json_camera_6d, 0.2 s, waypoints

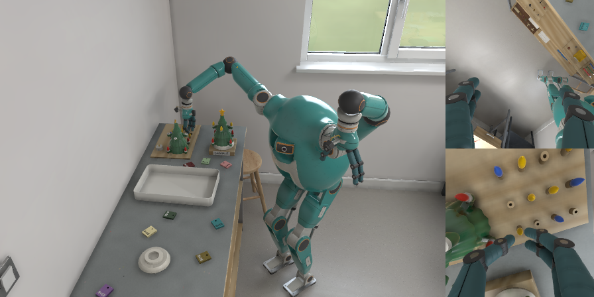R -190 -106 2213, 3 82 57, 38 -54 75, 15, tips 0 -16 146, 12 16 147, -12 16 147. L 378 62 1252, 2 84 55, -55 -45 71, 126, tips 0 75 145, 12 -74 147, -12 -74 147. Base. Camera 1180, -3 -84 -55
{"right": {"position": [-0.190, -0.106, 2.213], "rotation": [-0.926, -0.192, 0.326, 0.377, -0.542, 0.751], "gripper": 0.015, "thumb": [0.000, -0.016, 0.146], "index": [0.012, 0.016, 0.147], "middle": [-0.012, 0.016, 0.147]}, "left": {"position": [0.378, 0.062, 1.252], "rotation": [-0.835, 0.318, -0.449, -0.550, -0.445, 0.707], "gripper": 0.126, "thumb": [0.000, 0.075, 0.145], "index": [0.012, -0.074, 0.147], "middle": [-0.012, -0.074, 0.147]}, "base": [0.000, 0.000, 0.000]}

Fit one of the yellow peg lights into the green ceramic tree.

{"right": {"position": [-0.192, -0.093, 2.220], "rotation": [-0.925, -0.186, 0.330, 0.377, -0.546, 0.748], "gripper": 0.013, "thumb": [0.000, -0.014, 0.146], "index": [0.012, 0.014, 0.147], "middle": [-0.012, 0.014, 0.147]}, "left": {"position": [0.378, 0.062, 1.252], "rotation": [-0.835, 0.318, -0.449, -0.550, -0.445, 0.707], "gripper": 0.126, "thumb": [0.000, 0.075, 0.145], "index": [0.012, -0.074, 0.147], "middle": [-0.012, -0.074, 0.147]}, "base": [0.000, 0.000, 0.000]}
